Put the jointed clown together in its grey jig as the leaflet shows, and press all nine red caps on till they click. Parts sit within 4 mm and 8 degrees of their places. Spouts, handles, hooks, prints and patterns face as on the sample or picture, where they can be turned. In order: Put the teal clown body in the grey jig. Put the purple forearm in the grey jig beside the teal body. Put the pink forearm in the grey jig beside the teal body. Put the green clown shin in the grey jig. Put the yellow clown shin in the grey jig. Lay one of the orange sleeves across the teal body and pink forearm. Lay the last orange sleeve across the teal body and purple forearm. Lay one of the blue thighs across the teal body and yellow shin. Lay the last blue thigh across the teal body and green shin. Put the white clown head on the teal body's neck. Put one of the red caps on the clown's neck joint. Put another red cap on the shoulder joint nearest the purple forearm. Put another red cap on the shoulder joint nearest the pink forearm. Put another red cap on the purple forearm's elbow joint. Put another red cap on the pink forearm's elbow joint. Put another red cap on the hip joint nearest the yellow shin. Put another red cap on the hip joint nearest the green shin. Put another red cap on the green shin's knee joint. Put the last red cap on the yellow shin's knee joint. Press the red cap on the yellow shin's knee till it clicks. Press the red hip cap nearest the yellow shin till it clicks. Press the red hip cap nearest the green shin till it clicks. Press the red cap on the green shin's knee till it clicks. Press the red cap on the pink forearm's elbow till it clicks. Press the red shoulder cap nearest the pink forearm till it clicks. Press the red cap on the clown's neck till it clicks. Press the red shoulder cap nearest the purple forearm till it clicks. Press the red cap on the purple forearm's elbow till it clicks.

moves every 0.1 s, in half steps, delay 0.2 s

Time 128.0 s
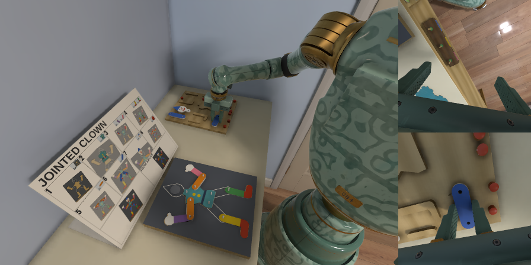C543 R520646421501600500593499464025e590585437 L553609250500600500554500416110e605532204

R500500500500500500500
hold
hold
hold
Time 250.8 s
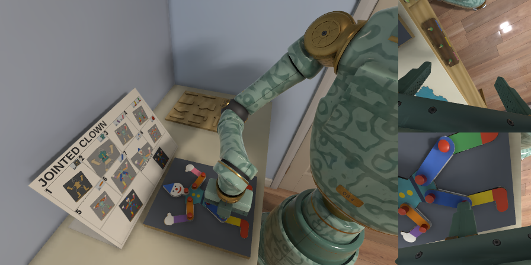C543 R518640311498600499595501468000e529601381 L554609250500600500554500416110e604532204

R504512502e508508500
R502502500e504504498
R500494502500500498500
R483490519
R462488538
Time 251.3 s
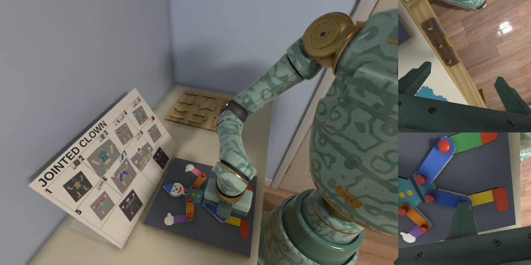C543 R518640311500600500595500468000e528602381 L553609250500600500554500416110e605532204

R453496550
R456502548e504494536
R470506531
R487508511
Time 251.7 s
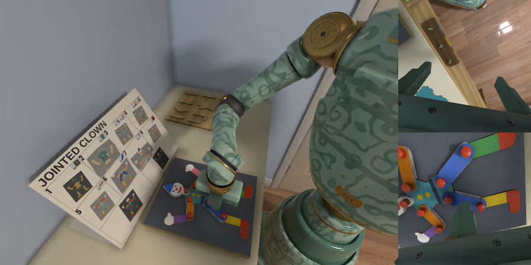C543 R512639317500600500595500468000e527599387 L553609250500600500554500416110e605532204

R500514502
R502516500
R504522502
R504528502
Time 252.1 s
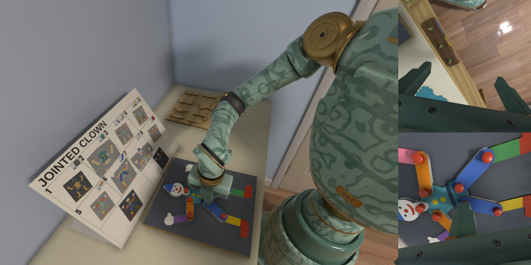C543 R508640321500600500595500468000e528599390 L553609250500600500554500416110e605532204

R506530502
R506532502
hold
hold
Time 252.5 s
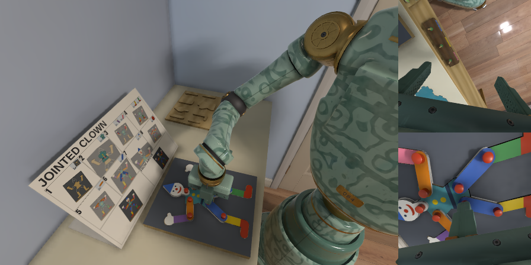C543 R508641321499600499595501468000e529600390 L554609250500600500554500416110e604532204

R504522502
R504512502
R502502500
R502494502
R505490514
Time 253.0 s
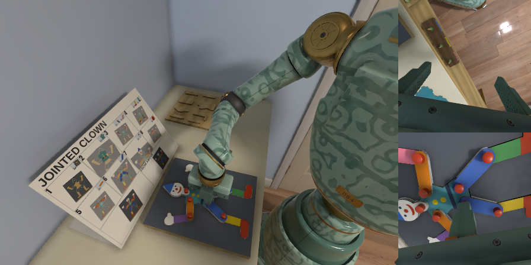C543 R508640321499600500595500468000e528599390 L553609250500600500554500416110e605532204

R511488529
R512496535e512498535
R510502533
R507508522
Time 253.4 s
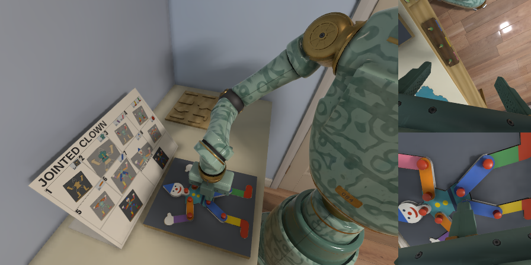C543 R509639324500600500595500468000e528598393 L553609250500600500554500416110e605532204

R501510510
R502514502
R502518502
R504524502
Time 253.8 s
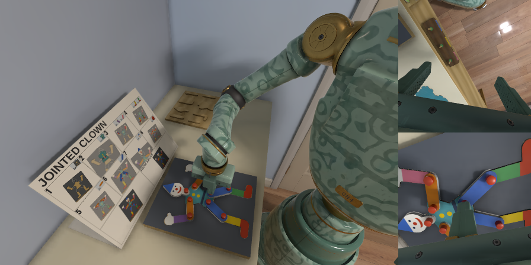C543 R510640329500600500595500468000e530598398 L553609250500600500554500416110e605532204

R504530502
R504534502
R504536502
hold
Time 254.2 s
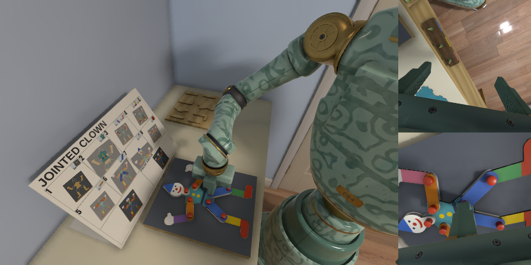C543 R510641329499600499595501468000e531599398 L554609250500600500554500416110e605532204

hold
R504524502
R502514502
R502502500
R506494502e500500500
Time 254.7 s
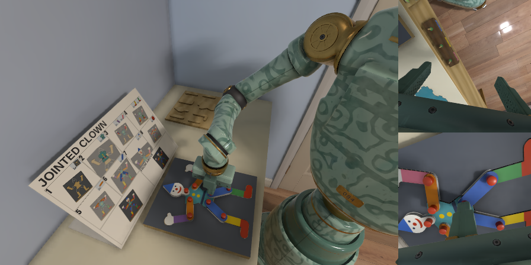C543 R510641329499600500595501468000e531599398 L554609250500600500554500416110e604532204

R528490507e507500510
R553490513e511498523
R565496517e517498527
R561502519e519502525
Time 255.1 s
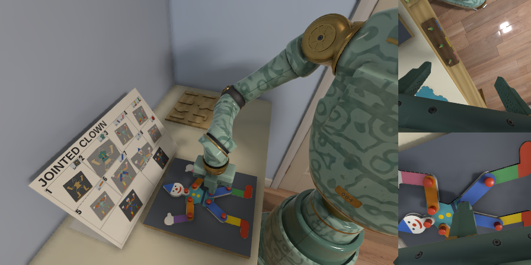C543 R512640330500600500595500468000e530598399 L553609250500600500554500416110e605532204

R541506512
R518512505
R504514502
R502518502
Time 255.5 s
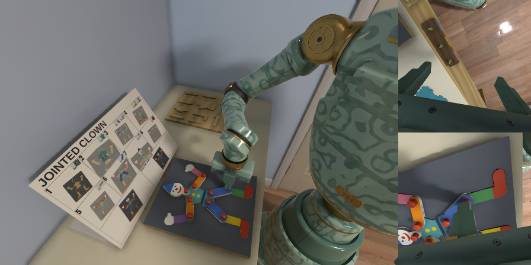C543 R524639333500600500595500468000e534599404 L553609250500600500554500416110e605532204

R504524502
R504530502
R504532502
R504536502
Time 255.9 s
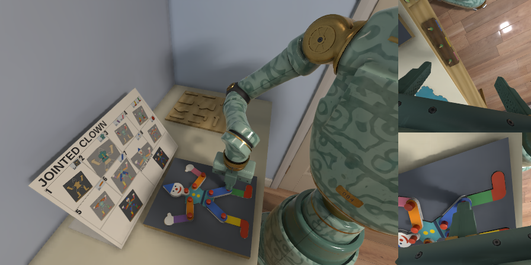C543 R525640333499600499595501467000e535599404 L554609250500600500554500416110e605532204

hold
hold
R504524502
R502514502
R502504500
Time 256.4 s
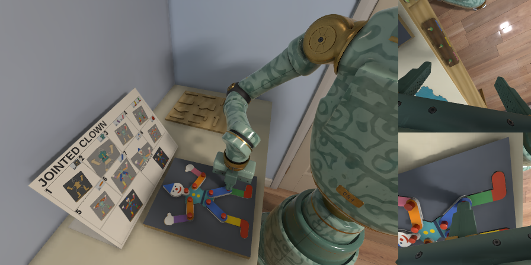C543 R525640333499600499595501468000e535599404 L554609250500600500554500416110e604532204

R498494502
R488492507
R475490515e499492510
R459494526e501490518
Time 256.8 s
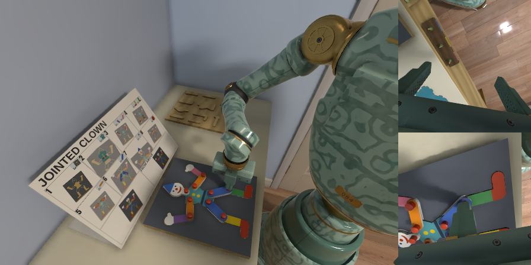C543 R524640334500600500595500468000e534598404 L553609250500600500554500416110e605532204

R442496535e499484524
R436498539e499482524
R440500537
R450502530
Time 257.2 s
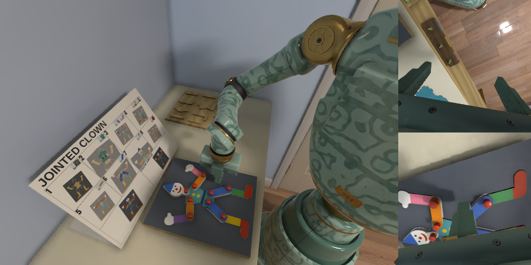C543 R514639339500600500595500468000e533596408 L553609250500600500554500416110e605532204

R465504520
R479506513
R492510508
R500514504
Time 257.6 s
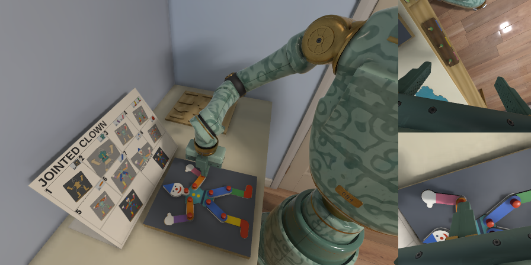C543 R504640345500600500595500468000e533593411 L553609250500600500554500416110e605532204

R502516502
R502522502
R504526502
R504530502
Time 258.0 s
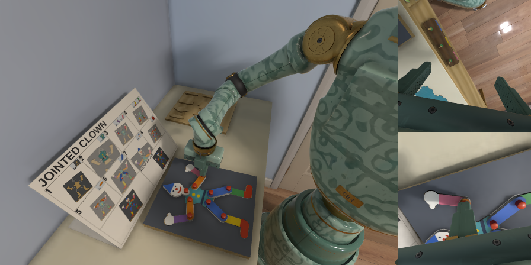C543 R504641346499600500595500468000e534593411 L554609250500600500554500416110e605532204

R504532502
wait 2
R504522502
R502512502e506510496
R502502500
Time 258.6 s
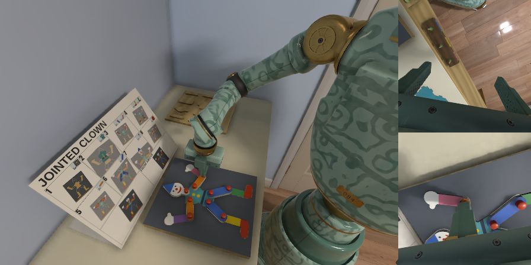C543 R504641346499600500595501468000e534594411 L554609250500600500554500416110e604532204

R500494498
R487490479
R476488461
R470496450
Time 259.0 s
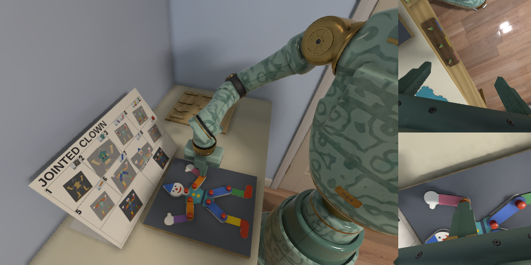C543 R504640345500600500595500468000e533594411 L553609250500600500554500416110e605532204

R470502454
R479506471
R493508488
R500512498
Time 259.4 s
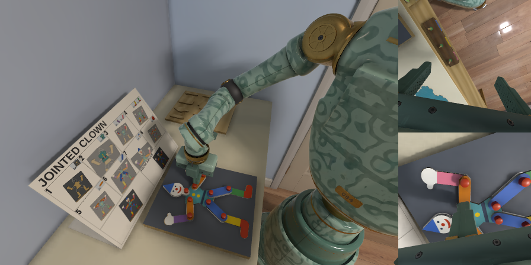C543 R498639336500600500595500468000e528595401 L553609250500600500554499416110e605532204

R504516502e514514497
R504524502
R504528502
R506532502
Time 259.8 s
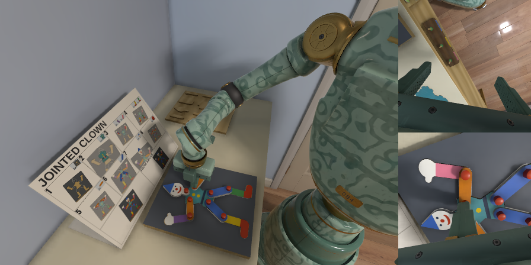C543 R497641335500600500595500468000e529597399 L554609250500600500554500416110e605532204

R506534502
hold
hold
R504524502
R502512502
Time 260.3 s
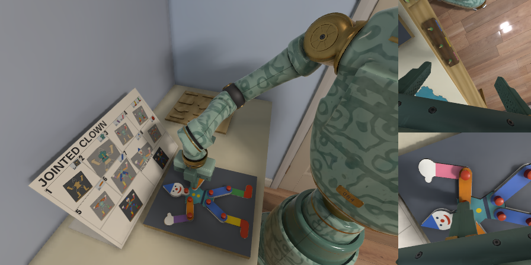C543 R497641335499600500595501468000e529597399 L554609250500600500554500416110e604532204

R502502502
R500494500
R488488491
R477488483
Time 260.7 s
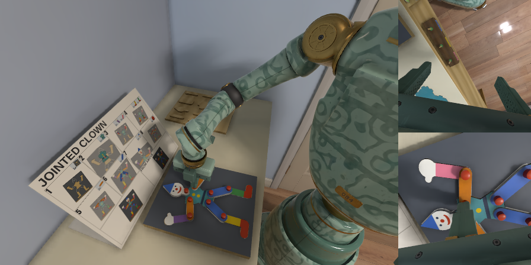C543 R497640335500600500595500468000e529597399 L553609250500600500554500416110e605532204

R473496481
R473502481
R483506487
R494510496
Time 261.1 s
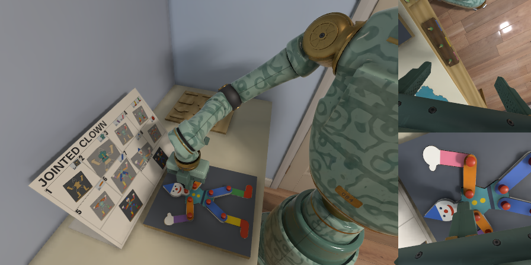C543 R492639331500600500595500468000e526596395 L553609250500600500554500416110e605532204

R500514500e512512495
R502518502
R504526502
R504530504
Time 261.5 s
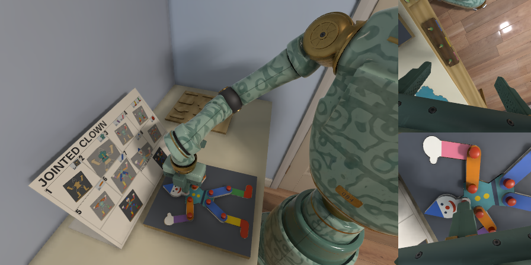C543 R490640330500600500595500468000e526597392 L553609250500600500554500416110e605532204

R504534504
R506538504
hold
hold
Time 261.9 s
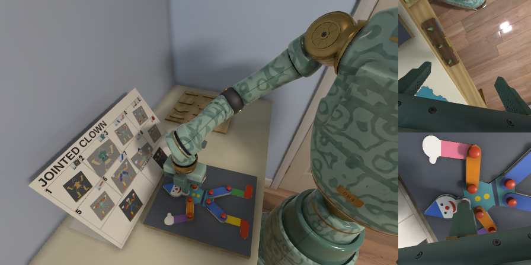C543 R490641330499600499595501468000e527597392 L554609250500600500554500416110e605532204

hold
hold
R504526504
R502514502
R502502502
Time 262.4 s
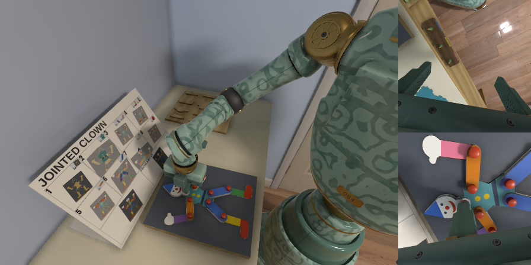C543 R490641330498600499595501468000e527597392 L554609250500600500554500416110e604532204

R502492500
R507488488
R513488475
R516496467
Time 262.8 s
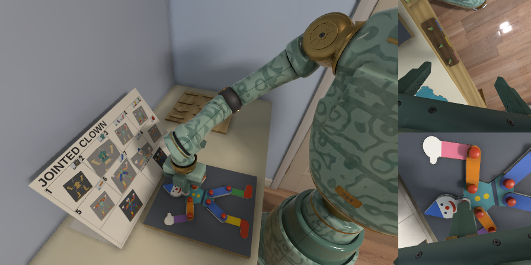C543 R490640330500600500595500468000e526597392 L553609250500600500554499416110e605532204

R514502469
R509508480e507512480
R504510492
R504516500
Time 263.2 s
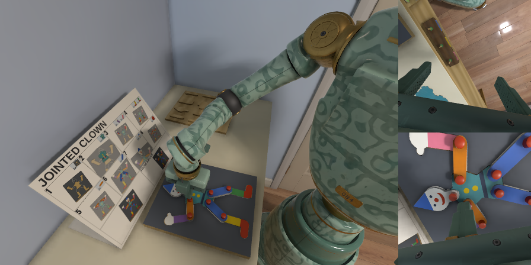C543 R493639324500600500595500468000e525597388 L553609250500600500554500416110e605532204

R504518502
R504526502
R504532502
R506536504
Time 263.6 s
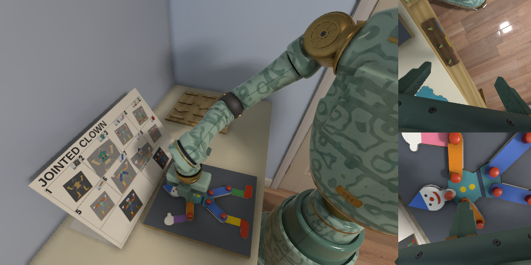C543 R494641323499600500595501468000e526598387 L554609250500600500554500416110e605532204

R506538504
hold
hold
R504526502
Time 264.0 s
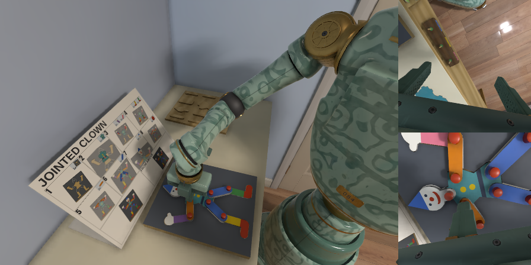C543 R493641323498600499595501468000e526599387 L554609250500600500554500416110e604532204

R504514502
R502502502
R502492496
R503488476
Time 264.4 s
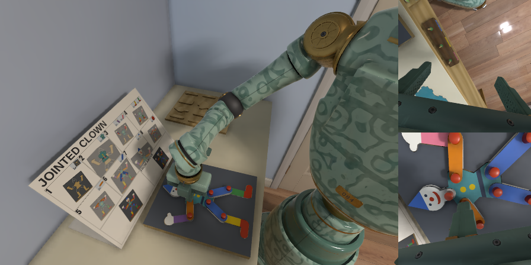C543 R494641323500600500595501468000e526598387 L553609250500600500554500416110e604532204

R502488456
R503496444e499504448
R503502446
R504506466
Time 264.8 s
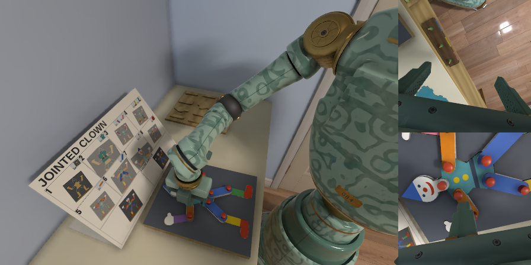C543 R494639317500600500595500468000e524597383 L553609250500600500554499416110e605532204

R503510488
R502514500
R502520502
R502524502
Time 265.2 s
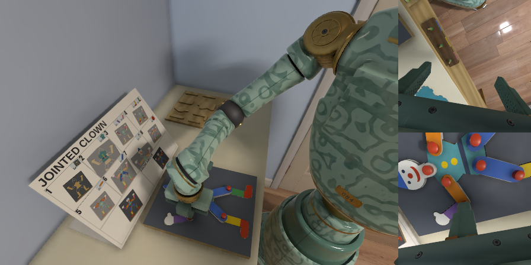C543 R494640311500600500595500468000e525598375 L553609250500600500554499416110e605532204

R504532502
R504536504
R504538504
R504540504
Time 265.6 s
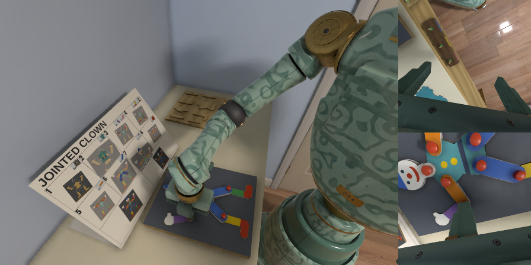C543 R494641310499600499595501468000e525599375 L554609250500600500554500416110e605532204

hold
hold
R502528502
R502516502
R500508502
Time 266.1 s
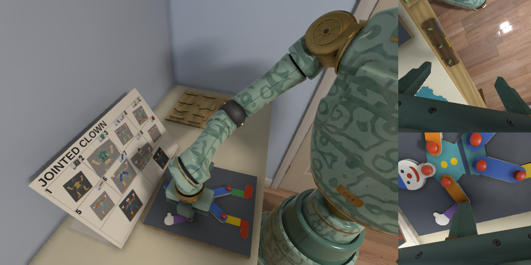C543 R494641310499600499595501468000e525599375 L554609250500600500554500416110e604532204

R500498500
R500486500
R500472500
R500452502e484482503
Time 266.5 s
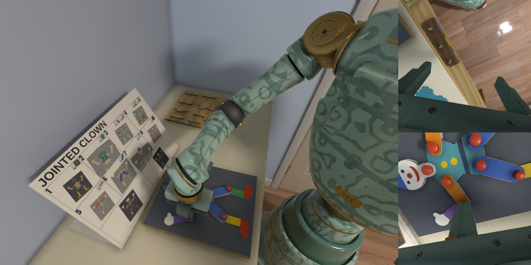C543 R494640310500600500595500468000e524598375 L553609250500600500554500416110e605532204

R502436502
R508432508500504500500e459452522
R513434521500508500540e454442538
R526446539500514498540e469450553
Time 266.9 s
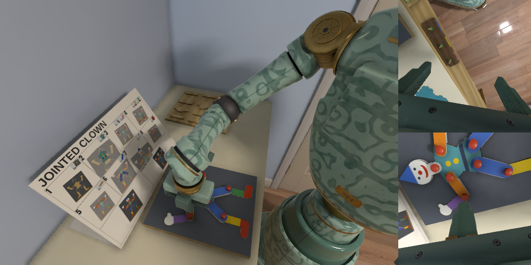C543 R495629311500600500595500468000e521594376 L553609250500600500554500416110e605532204

R537462552500518498540e485464563
R543480560500522498540e498476570
R545496564500522498540e508484573
R539500558500520498537e513486565
